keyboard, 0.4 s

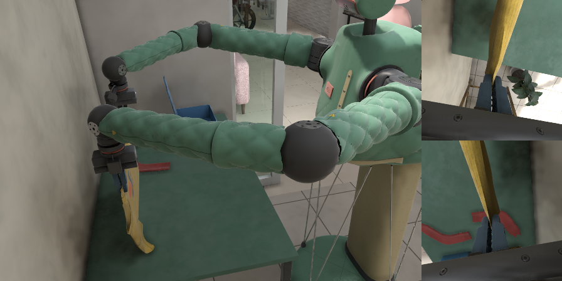R -372 589 1207, 1 100 0, -98 1 -19, 4. L -290 589 777, 0 100 0, 98 0 18, 4. Base. Camera 923, -3 50 86, 100 7 0

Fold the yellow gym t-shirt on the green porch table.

R> a18 r41 s3 x4 L> a17 r41 s3 x2
